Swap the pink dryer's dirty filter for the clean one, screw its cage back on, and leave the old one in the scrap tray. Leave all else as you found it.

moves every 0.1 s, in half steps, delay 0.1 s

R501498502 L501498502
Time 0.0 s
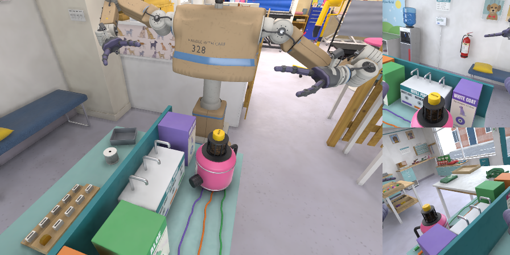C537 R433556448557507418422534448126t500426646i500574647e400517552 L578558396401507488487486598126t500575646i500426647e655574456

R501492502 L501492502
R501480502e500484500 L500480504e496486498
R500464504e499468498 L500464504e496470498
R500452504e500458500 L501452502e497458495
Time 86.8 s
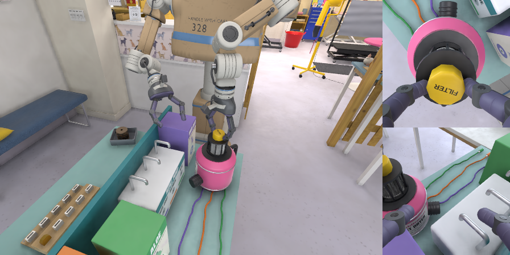C537 R486596393540557428413500451071t500456646i500543647e439579492 L527603384501600500433500575033t500525645i500475646e564510421

Lt500484494i500525491
Lt500498500i500503500
Lt500502500i500498500
Lt500504500i500497500
Lt500508500i500492500
Lt500508500i500492500
Li500494500
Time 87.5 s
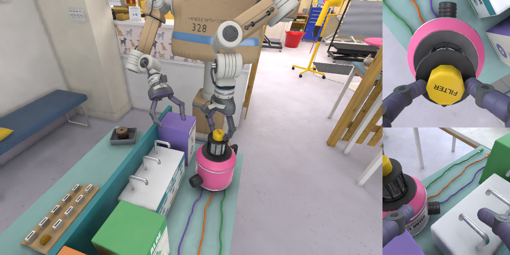C537 R486596393540557428413500451071t500456646i500543647e439579492 L527603384501600500434500575044t500530646i500470647e564510421

Li500498500
L505492504500498500500
L505480504500496500500
L506462506500490500500
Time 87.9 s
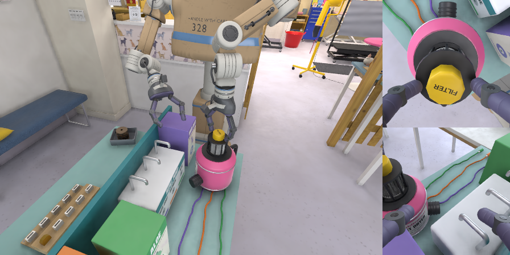C537 R486596393540557428413500451071t500456646i500543647e439579492 L527602384501600500434500575054t500535646i500465647e564509421

L510444508500484500500
L521432515500480500500t500508501i500492500
L537432527500478500500
L548434534500476500500t500506500
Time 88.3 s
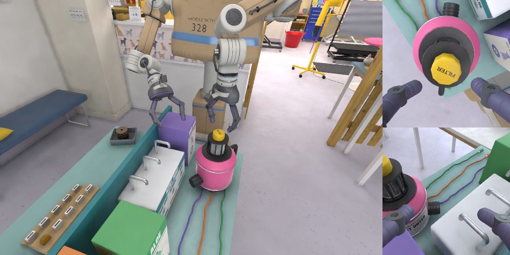C537 R485596393540557428413500451071t500456646i500543647e439579492 L529592385500600500426500567058t500538646i500463647e568501421

L549444536500478500500
L543456533502482499500
L531470524502488499500
L518482515502494499500
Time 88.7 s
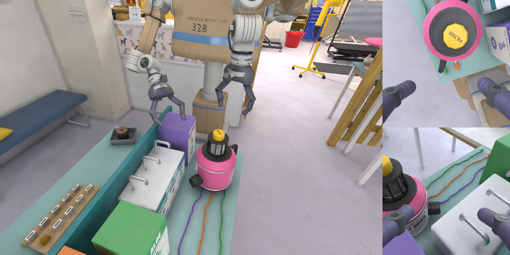C537 R486596393540557428413500451071t500456646i500543647e439579492 L538580392500600499416501555070t500543646i500457647e583491419

L510490508
hold
hold
hold
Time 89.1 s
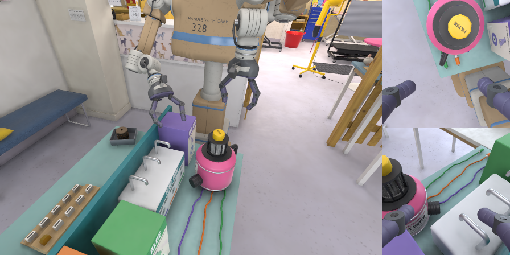C537 R486596393540557428413500451071t500456646i500543647e439578492 L540578393501600500415501552070t500544646i500457647e586489419

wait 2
L499500503
hold
L501498502
hold
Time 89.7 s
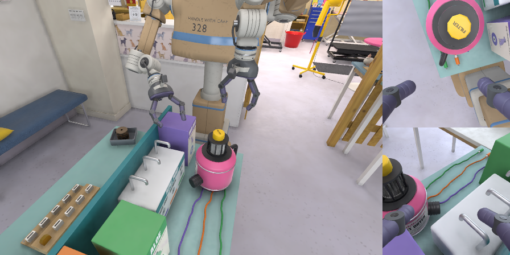C537 R486596393540557428413500451071t500456646i500543647e439579492 L540578393501600500415501553070t500544646i500457647e585489419

hold
hold
hold
hold
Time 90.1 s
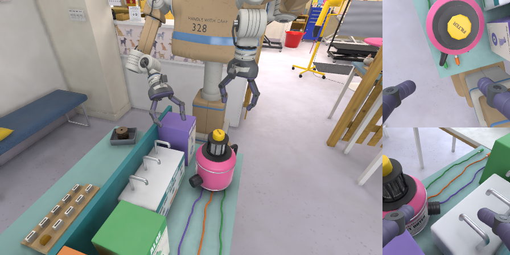C537 R486596393540557428413500451071t500456646i500543647e439579492 L540578393501600500415501553070t500544646i500457647e585489419

hold
hold
hold
hold
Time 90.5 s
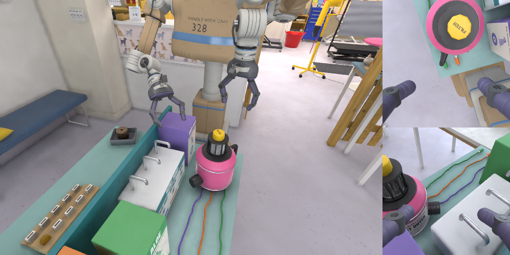C537 R486596393540557428413500451071t500456646i500543647e439579492 L540578393501600500415501553070t500544646i500457647e585489419

done
